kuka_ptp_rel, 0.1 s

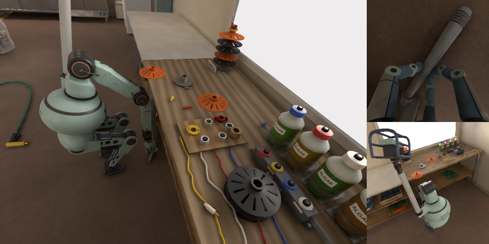R joints 6 110 58 8 -10 -153, 336 -60 31, 14 -6 -99, -76 64 -15, 13, tips 0 -21 145, 6 10 141, -5 10 141. Torso joints 26. Base. Camera -3 -1006 1324, 41 62 -67, 88 -47 10

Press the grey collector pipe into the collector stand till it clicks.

PTP_REL {A1 0.55, A2 -1.07, A3 2.16, A4 -1.50, A5 -1.08, A6 0.97}
GRIP(0.0)
